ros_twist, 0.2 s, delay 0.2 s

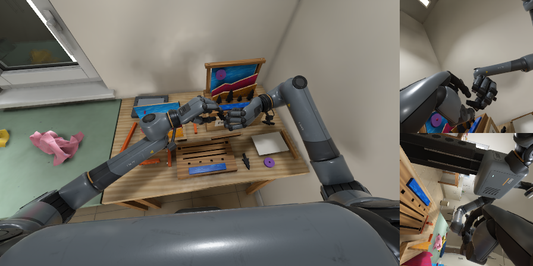R 446 -119 211, 28 88 -38, -88 40 28, 0, tips 17 35 107, 25 56 109, 6 45 64, -14 43 57. L 452 -89 235, 20 -83 -53, -21 49 -85, 12, tips 16 -26 123, 25 -66 125, 6 -43 75, -13 -40 66. Base. Head -4 57. Camera 119 -5 641, 54 -4 -84, -8 -100 0

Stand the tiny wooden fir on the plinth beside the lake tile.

right_twist: {linear: {x: 0.000, y: 0.000, z: 0.000}, angular: {x: 0.00, y: 0.00, z: 0.00}}
right_gripper: {position: 0.000}
right_thumb: {thumb_x: 0.000, thumb_y: 0.000, thumb_z: 0.000}
right_index: {index_x: 0.000, index_y: 0.000, index_z: 0.000}
right_middle: {middle_x: 0.000, middle_y: 0.000, middle_z: 0.000}
right_ring: {ring_x: 0.000, ring_y: 0.000, ring_z: 0.000}
left_twist: {linear: {x: 0.001, y: -0.009, z: -0.005}, angular: {x: 0.00, y: 0.00, z: 0.00}}
left_gripper: {position: 0.012}
left_thumb: {thumb_x: 0.000, thumb_y: 0.000, thumb_z: 0.000}
left_index: {index_x: 0.000, index_y: 0.000, index_z: 0.000}
left_middle: {middle_x: 0.000, middle_y: 0.000, middle_z: 0.000}
left_ring: {ring_x: 0.000, ring_y: 0.000, ring_z: 0.000}
cmd_vel: {linear: {x: 0.000, y: 0.000}, angular: {z: 0.00}}
head: {pan: 0.00, tilt: 0.00}
